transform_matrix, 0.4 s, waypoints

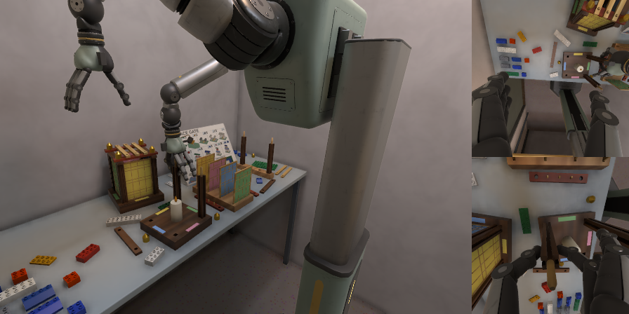R 526 49 197, -7 -1 -100, -100 -6 7, 19, tips 0 -21 144, 23 79 144, 0 16 145, -23 81 144. L 503 313 497, 1 0 -100, 0 -100 0, 126, tips 0 76 145, 23 -74 147, 0 -74 147, -23 -74 147. Base. Camera -227 610 604, 58 -74 -34, -77 -63 4
right matrix: 0.063 -0.995 -0.071 0.526 -0.998 -0.063 -0.009 0.049 0.005 0.071 -0.997 0.197; gripper: 0.019; thumb: 0.000 -0.021 0.144; index: 0.023 0.079 0.144; middle: 0.000 0.016 0.145; ring: -0.023 0.081 0.144
left matrix: 1.000 0.000 0.009 0.503 0.000 -1.000 -0.004 0.313 0.009 0.004 -1.000 0.497; gripper: 0.126; thumb: 0.000 0.076 0.145; index: 0.023 -0.074 0.147; middle: 0.000 -0.074 0.147; ring: -0.023 -0.074 0.147
base: 0.000 0.000 0.000

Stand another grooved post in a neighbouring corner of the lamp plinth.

right matrix: 0.063 -0.995 -0.073 0.526 -0.998 -0.062 -0.009 0.049 0.005 0.073 -0.997 0.196; gripper: 0.038; thumb: 0.000 -0.028 0.144; index: 0.023 0.095 0.136; middle: 0.000 0.026 0.146; ring: -0.023 0.096 0.135
